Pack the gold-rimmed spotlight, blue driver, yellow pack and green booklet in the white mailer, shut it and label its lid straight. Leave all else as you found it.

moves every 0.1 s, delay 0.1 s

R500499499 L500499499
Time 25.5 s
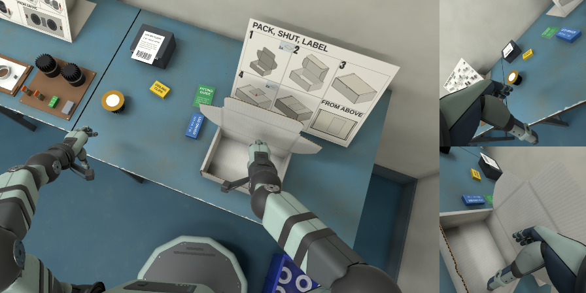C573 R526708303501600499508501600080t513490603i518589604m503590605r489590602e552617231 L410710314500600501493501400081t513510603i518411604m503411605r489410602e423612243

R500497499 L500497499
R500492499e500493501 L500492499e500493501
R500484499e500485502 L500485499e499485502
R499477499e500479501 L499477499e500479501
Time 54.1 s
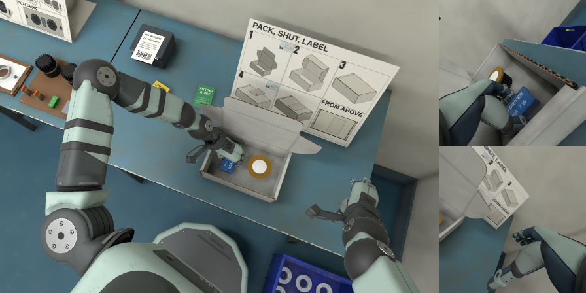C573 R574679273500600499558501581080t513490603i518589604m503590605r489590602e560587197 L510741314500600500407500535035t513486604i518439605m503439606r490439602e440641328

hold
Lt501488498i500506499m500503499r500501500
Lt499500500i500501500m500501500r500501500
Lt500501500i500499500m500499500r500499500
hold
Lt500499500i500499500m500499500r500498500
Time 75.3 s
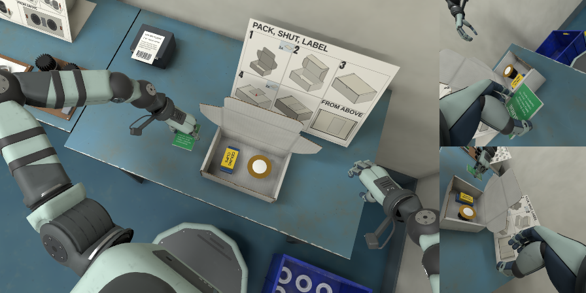C573 R584682283504599512462491592038t513514605i518565605m503566605r490566602e580604192 L480716326501600500405501531038t513495604i513426607m505462553r492464547e400629316

R507503506501483497500 L550500478500502501500e549494518
R506503504501484497500 L551501481500502500500
R504504502502484497500 L551502484500502500500
R502506501502484497500 L547504487500502500500
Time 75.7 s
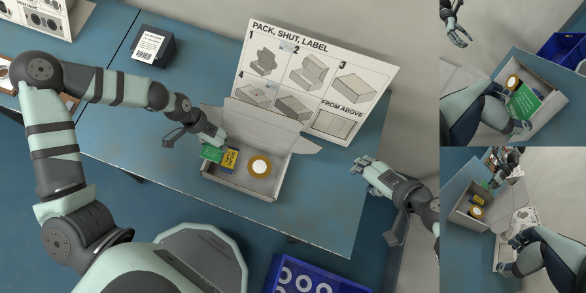C573 R587683285505599514441491580040t513513605i518565605m503566605r490566602e581607197 L501716317500600500406500534038t513495604i513426607m505462553r492464547e419626323

R500504500501490498500 L530503491
hold
L499499499500500499500
R497498499500500500500
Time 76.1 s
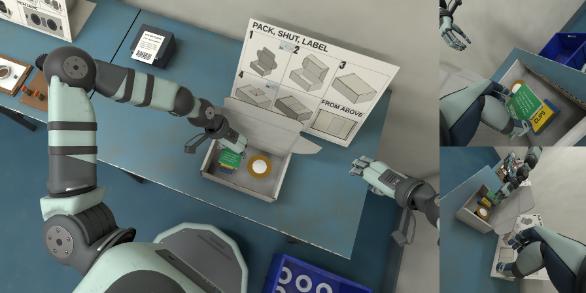C573 R588685286505599516432491572040t513513605i518565605m503566605r490566602e582608200 L512717314499600500407499536038t513495604i513426607m505462553r492464547e434625324

L498500500
hold
hold
hold
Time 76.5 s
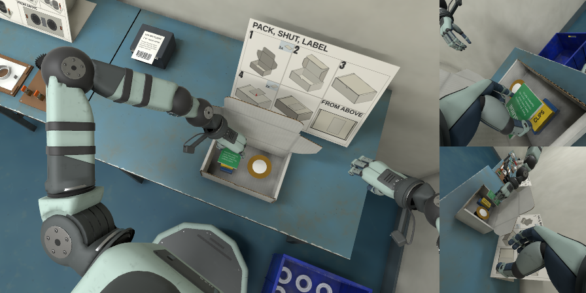C573 R587685286505599516431491572040t513513605i518565605m503566605r490566602e582608200 L512718315500600500407500536038t513495604i513426607m505462553r492464547e433626325

hold
R498499498 L498499499
hold
hold
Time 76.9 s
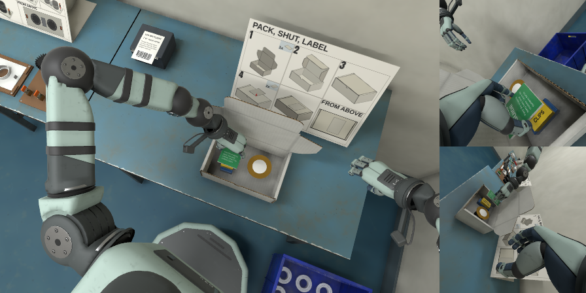C573 R587684286505599516432491572040t513513605i518565605m503566605r490566602e582608200 L511717315500600500407500536038t513495604i513426607m505462553r492464547e433626325

hold
R499499499 L499510498
L499521497
L499528498
L499528499
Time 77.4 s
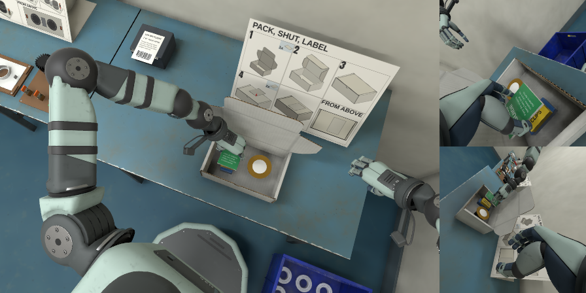C573 R587684285505599516432491572040t513513605i518565605m503566605r490566602e582608200 L511722314500600500407500536038t513495604i513426607m505462553r492464547e435628325

L499522499
L499515499
L499507499
L499502499
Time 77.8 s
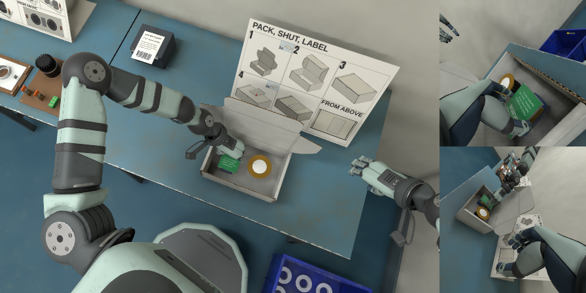C573 R587684286505599516432491572040t513513605i518565605m503566605r490566602e582608200 L511731314500600500407500536038t513495604i513426607m505462553r492464547e438634327

hold
hold
Lt500497500i500502500
Lt500501500i500501500
Li500499500
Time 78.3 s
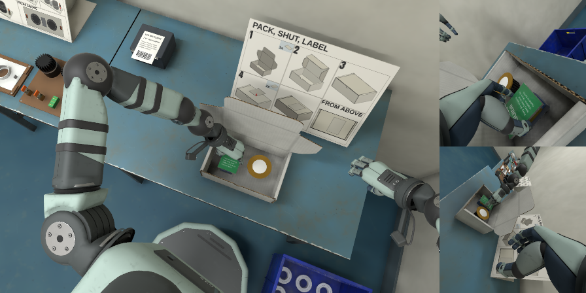C573 R587684286505599516432491572040t513513605i518565605m503566605r490566602e582608200 L511732314500600500407500536039t513495604i513425607m505462553r492464547e438634327

Lt500501501
Lt500501501i500499500
Lt500501501i500499500
Lt500508500i500492499m500501504r500501503
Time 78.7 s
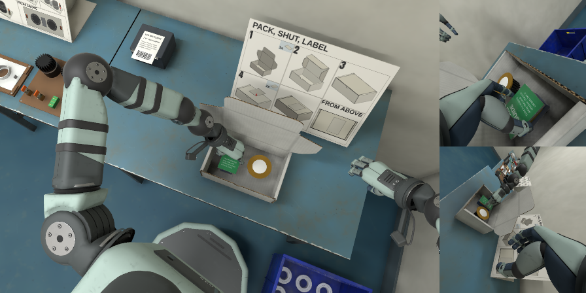C573 R587684286505599516432491572040t513513605i518565605m503566605r490566602e582608200 L511732314500600500407500536041t513497605i512424607m505462553r492464547e438634327

Lt500511499i500490498m500500505r500501504
Lt500510499i500491498m500500505r500501505
Lt500506498i500494498m500500505r500501505
Lt500503499m500501504
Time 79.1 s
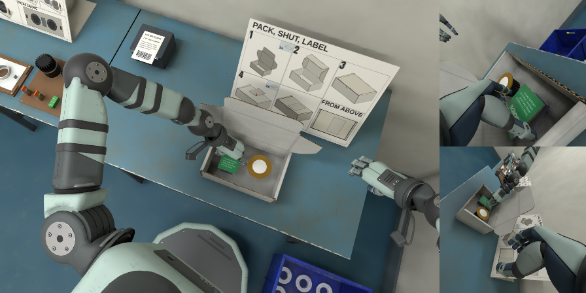C573 R587684286505599516432491572040t513513605i518565605m503566605r490566602e582608200 L511732314500600500407500536057t512508604i512414605m505463558r492466552e438634327

Lm500500503
Lt500501500m500500502r500500501
hold
hold
hold
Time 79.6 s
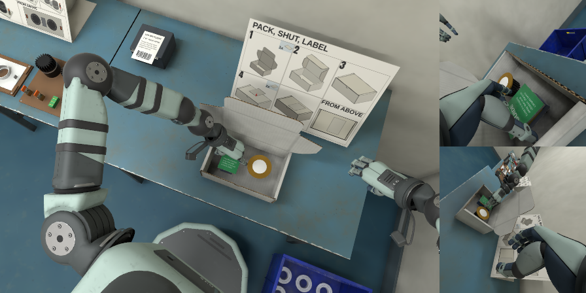C573 R587684286505599516432491572040t513513605i518565605m503566605r490566602e582608200 L511732314500600500407500536059t513510603i512414605m505463562r492466555e438634327

R499497499500496499500 L499490499500503499500
R499493500501489497500 L499474497501508498500e492487497
R499491502501484496500 L499458495503514498500
R499492503501483496500 L500450492504517498500
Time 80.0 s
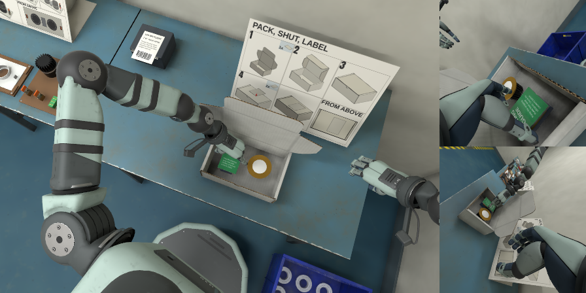C573 R587683286505598517424493565040t513513605i518565605m503566605r490566602e582608201 L511725313502600501410501543060t513511603i512414605m505463562r492466555e437632327

R499495505502483496500 L501447490504518498500
R499497507502483496500 L501446489505519499500
R499498508501482496500 L501446490505519499500
R499499509501482495500 L500446492505519500500
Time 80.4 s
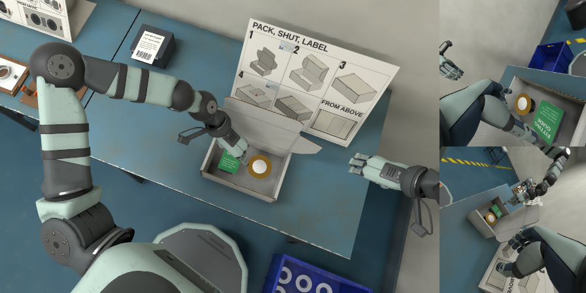C573 R587681289506598521410496544040t513513605i518565605m503566605r490566602e581608207 L512703310505600507424499565060t513511603i512414605m505463562r492466555e433618321

R498500510501483495500 L500447497505519500500e499476484
R498499510501483495500 L500448502505519500500
R498498509501483495500 L501450508504519499500
R498498509501483495500 L501453513504519499500
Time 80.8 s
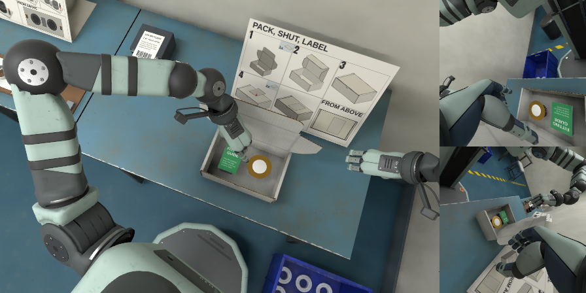C573 R587681293507597523402502520040t513513605i518565605m503566605r490566602e580610216 L513681310509599512445495583060t513511603i512414605m505463562r492466555e432606314

R498499509501483495500 L502458519504518499500
R498499510501483495500 L503464525504518498500
R498499509501483494500 L505471531504519498500
R498500509501483494500 L507479534505519498500
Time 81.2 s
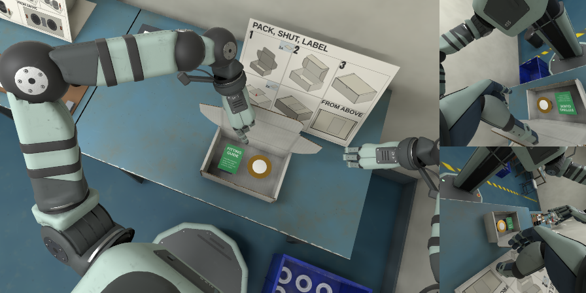C573 R587680298507596527401509495040t513513605i518565605m503566605r490566602e577612225 L514664319515598515469491595060t513511603i512414605m505463562r492466555e436599308

R499502508501484494500 L507488532505519498500
R499504507500484494500 L506495528505518498500
R499506505500483494500 L504501521506518498500
R498508502501483494500 L502506514507518499500
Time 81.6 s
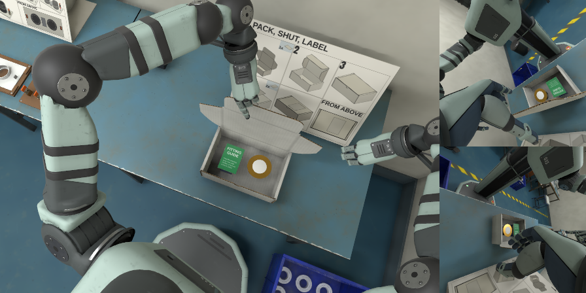C573 R587682301509595529406517472040t513513605i518565605m503566605r490566602e574615233 L518660332523596517495484599060t513511603i512414605m505463562r492466555e448599306

R498507500501487495500 L501506507506514499500
R498503499
L499500499501502500500
R499500499500500500500
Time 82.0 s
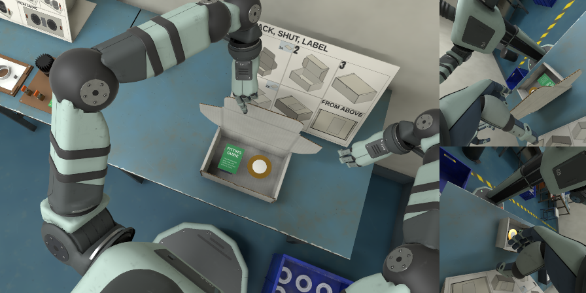C573 R587684302509595531412522458040t513513605i518565605m503566605r490566602e571617237 L519662335526595519511478597060t513511603i512414605m505463562r492466555e454599305

L499500499
R499500499
hold
hold
R498499498
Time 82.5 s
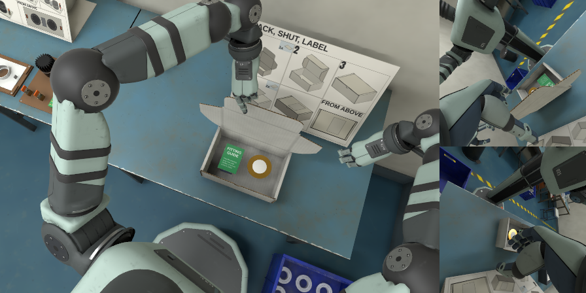C573 R587685302509595531412522458040t513513605i518565605m503566605r490566602e571617237 L519662335526595519511478597060t513511603i512414605m505463562r492466555e454599304

hold
R499499498
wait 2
B498499505
B494495518
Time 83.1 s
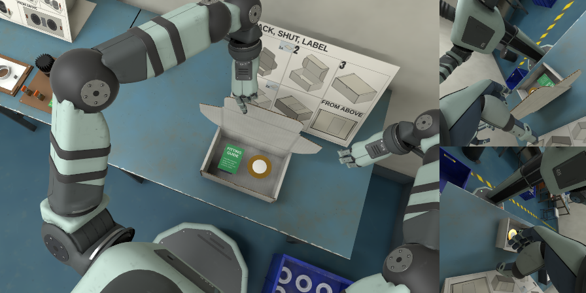C573 R587684302509595531412522458040t513513605i518565605m503566605r490566602e571617237 L519662335526595519511478597060t513511603i512414605m505463562r492466555e454599305

B488489537
B484484552
B481482561
B481482560
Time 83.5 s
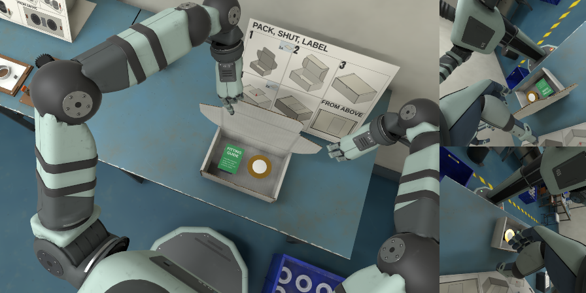C573 R578685307506595532416522450040t513513605i518565605m503566605r490566602e569616241 L508662334524595521502478598060t513511603i512414605m505463562r492466555e446599297

B484485552
B489489537
B495495518
R500501501
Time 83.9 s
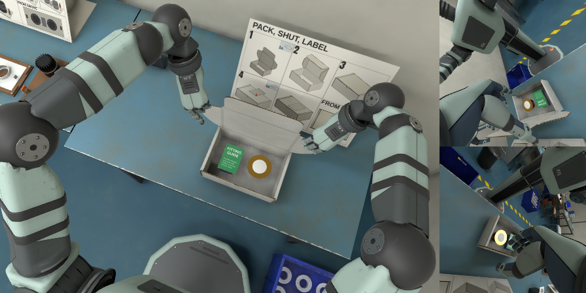C573 R564684312501595533425523438040t513513605i518565605m503566605r490566602e565617247 L490661328521595525488477597060t513511603i512414605m505463562r492466555e435599284

hold
hold
hold
hold
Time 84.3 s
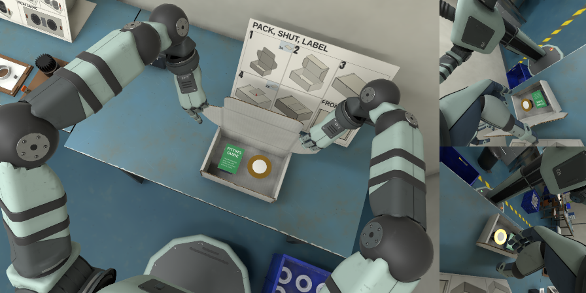C573 R564685314501595532425522437040t513513605i518565605m503566605r490566602e565617247 L490662329521595524487478597060t513511603i512414605m505463562r492466555e435599283

hold
hold
hold
hold
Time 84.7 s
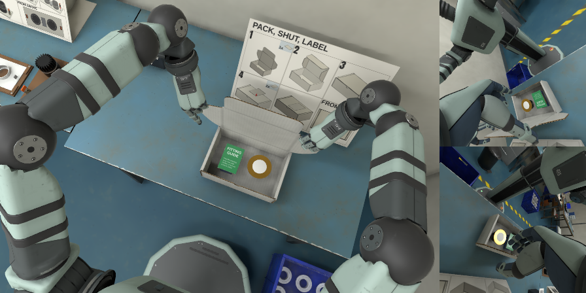C573 R563684313501595532425522438040t513513605i518565605m503566605r490566602e565617247 L489662328521595525487478597060t513511603i512414605m505463562r492466555e435599283

hold
hold
Li502497499m500499507r500501504
Li503497499m499494524r499501518
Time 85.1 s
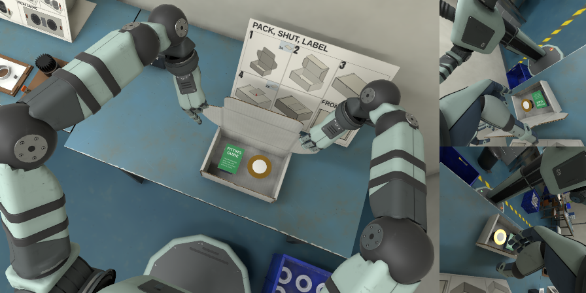C573 R563684313501595532425522438040t513513605i518565605m503566605r490566602e565617247 L489662328521595525487478597060t513511603i512414605m505463562r492466555e435599283

Li504497500m498472539r498481540
Li504497499m499454533r498453542
Lm499459516r499444525
Li501499500m500474503r500464506
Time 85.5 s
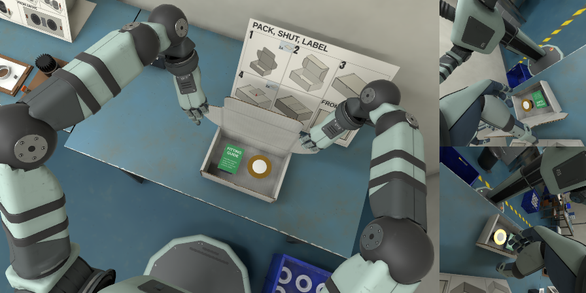C573 R563684313501595532425522437040t513513605i518565605m503566605r490566602e565617247 L490662329521595525487478597073t513511603i517412604m503438602r490449597e435599283

Lm500487500r500484498
Lm500494500
L500495501501502500500t500497501i500507501m500506500r500501499
L500487504504507499500t500494501i500510501m500511499r500507500
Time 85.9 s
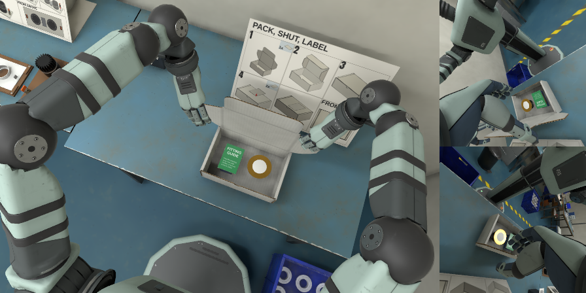C573 R563684313501595532425522437040t513513605i518565605m503566605r490566602e565617247 L489662328521595525487478597081t513511603i518411604m503411606r490411602e435599283

L501490508506510498500t500491501i500511501m500511500r500510500
L503510513506509498500t500490500i500510500m500510500r500510500
L505531516t500489500i500510500m500510500r500510500
L506543517498497500500t500489500i500510500m500510500r500510500
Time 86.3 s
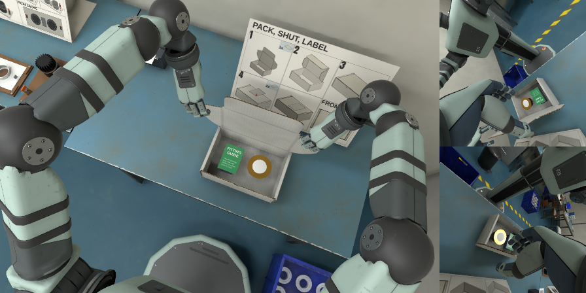C573 R563684313501595532425522438040t513513605i518565605m503566605r490566602e565617247 L491660332526592528497471596065t513501605i518424606m503424605r490421602e438599283

L506546514495492501500t500489500i500504500m500505500r500505500
L505547510495490501500t500495500i500504500m500504500r500505500
L503538505497492501500t500496500r500504500
L500519501i500503500
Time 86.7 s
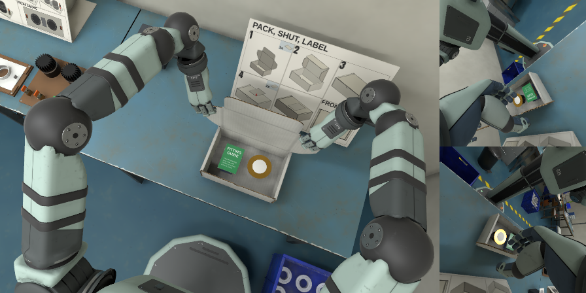C573 R564685314501595532425522437040t513513605i518565605m503566605r490566602e565617247 L493680339522594526490476597044t513489604i518432606m503433605r490430602e442611291

Lt500501500i500501500r500501500
Lt500499500r500501500
hold
R499504496t500503500i500497500m500497500r500497500 L500504500t500497500i500503500m500503500r500503500
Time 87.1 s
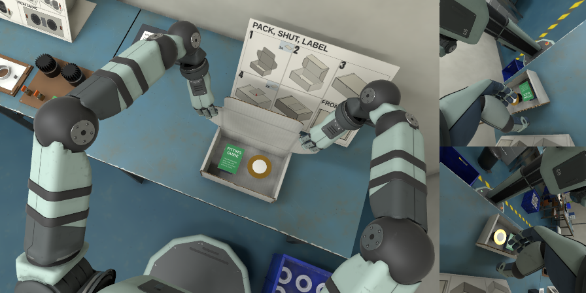C573 R563684313501595532425522438040t513513605i518565605m503566605r490566602e565616247 L493685339521594525487477596041t513488605i518435606m503434605r490433602e443613293

R497511491t500504500i500498500m500499500r500496500 L501514501t500498500i500502500m500501500r500504500
R497517489t500501500i500499500m500499500r500499500 L501520500t500494499i500504499m500502499
R498520493t500501500i500499500m500499500r500499500 L500522499t500498500i500501500m500502500
R499521497t500505499i500497499m500498499r500499500 L500521499t500498500i500502500m500501500
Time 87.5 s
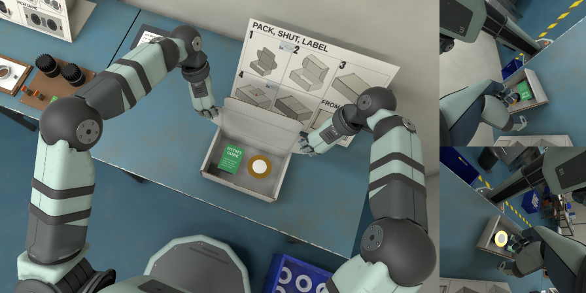C573 R563689311501595532425522438035t513516605i518563605m503564605r490564602e564615246 L494689340521594525487477596036t513485604i518437605m503436605r490437602e444616294

R499522499t500501500i500499500m500499500 L500522499t500495500i500504500m500502500
R499518499m500499500 L499517499t499500500i500499500m500501500
R499509498 L499509498t500501500i500498500
Li500498500
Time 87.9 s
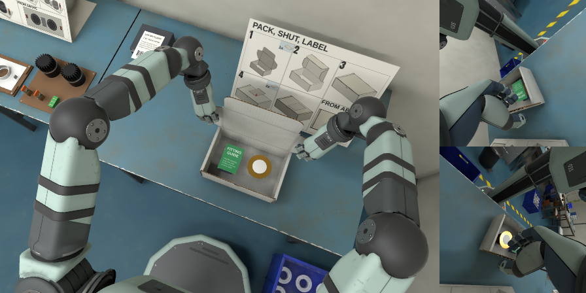C573 R563697310501595532425522438032t513517604i518562605m503563605r490563602e564619248 L494698340521594525487477596030t513481604i518440605m503438605r490437602e445620296

hold
hold
hold
hold
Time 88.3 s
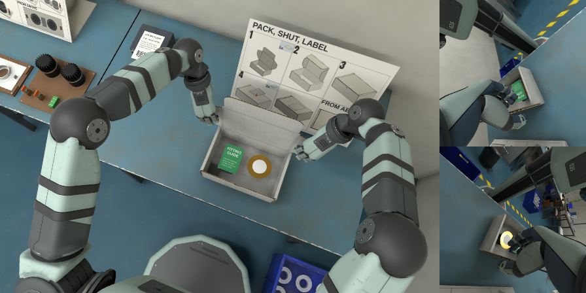C573 R563698310501595532425522438033t513517605i518562605m504563605r490563602e564619248 L494699340521594525487477596033t513483604i518438605m503438605r490437602e445620296

R500500500
hold
hold
R499499499
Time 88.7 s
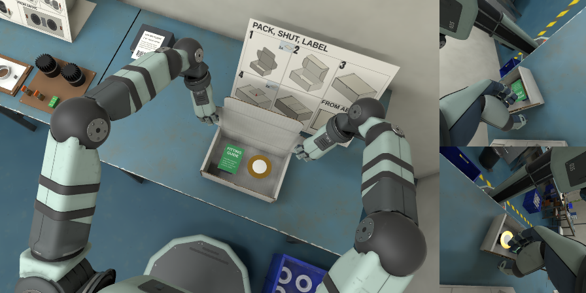C573 R563698311501595532425522438033t513517605i518562605m504563605r490563602e564619249 L494699340521594525487477596033t513483604i518438605m503438605r490437602e445620296

hold
Rt500501500i500499500m500499500r500498500 Lt500499500i500501500m500501500r500501500
R499499498501500499500t500505500i500495500m500495500r500495500 L499500498t500495500i500505500m500504500r500505500
R498499496503501499500r500495500 L499500496502500499500m500505500
R496499495503501498500t500505500i500495500m500495500r500495500 L498499494503499499500t500496500i500505500m500505500r500505500
R495499493504501498500t500504500i500495500m500495500r500495500 L498498492504499499500t500496500i500505500m500505500r500505500
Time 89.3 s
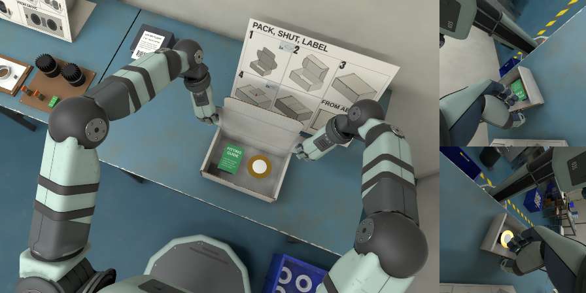C573 R563698310502594535425524439024t513521605i518558605m504558605r490558602e563617248 L494699339522594527486476596024t513479604i518442605m503442605r490442602e445619296

R495499492504502498500t500505500i500495500m500495500r500495500 L498498491504498499500t500496500i500505500m500505500r500505500
R495499491503504498500t500499500i500495500m500495500r500495500 L498499490504496499500t500496500i500505500m500505500r500505500
R494499491501509500500i500495500m500495500r500494500 L498499490501490500500t500496500i500505500m500505500r500505500
R493499493499515502500i500495500m500495500r500494500 L499499490498485499500t500501500i500505500m500505500r500505500
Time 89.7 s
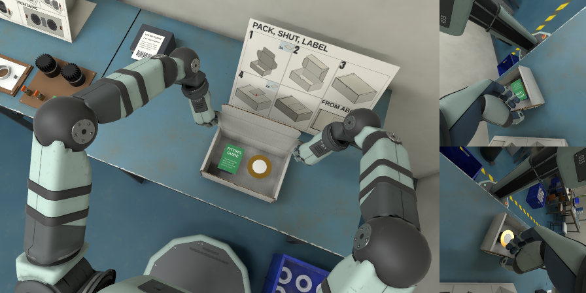C573 R561698308507592538423529443017t513523605i517552605m504552605r490552602e560612246 L494699336521592533482471594015t513476605i518448605m503449605r490448602e442614293

R493498494498519504500i500495500m500495500r500494500 L501499491496482499500t500501500i500505500m500505500r500501500
R492499495497519505500i500494500m500495500r500499499 L503499491495481498500i500505500m500505500
R492499496498519505500i500494500m500495500 L504499491495481498500i500506500m500505500
R492499496498519505500t501505500r500499499 L504499491496481498500t500495499i500502500m500500499r500501499
